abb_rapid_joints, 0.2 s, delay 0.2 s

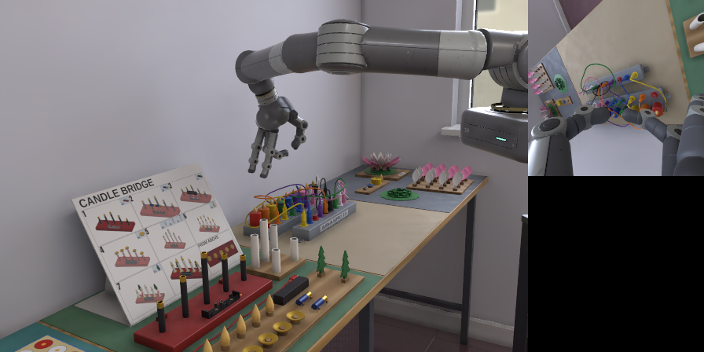R joints 2 83 -81 77 -98 -91 113, 461 -482 271, -39 -22 -90, 84 32 -44, 19, tips 0 -22 158, 30 122 159, 0 20 160, -30 124 157. Torso joints 917. Base. Camera 801 1037 570, -16 -96 -23, -98 18 -4
MoveAbsJ [1.6,83.1,-80.7,76.8,-98.2,-90.8,113.1], vmax, fine, tool0;
g_MoveTo 18.7;
Set_thumb [0.0,-22.0,157.6];
Set_index [30.3,122.4,159.1];
Set_middle [0.0,20.0,160.3];
Set_ring [-30.3,124.5,156.9];
Set_torso [917.3];
Set_base [0.0,0.0,0.0];

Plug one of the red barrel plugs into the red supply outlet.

MoveAbsJ [-8.9,76.5,-79.3,101.8,-89.5,-79.4,75.4], vmax, fine, tool0;
g_MoveTo 18.8;
Set_thumb [0.0,-21.9,157.5];
Set_index [30.3,124.8,156.8];
Set_middle [0.0,19.9,160.4];
Set_ring [-30.3,124.5,156.8];
Set_base [0.1,0.0,0.0];
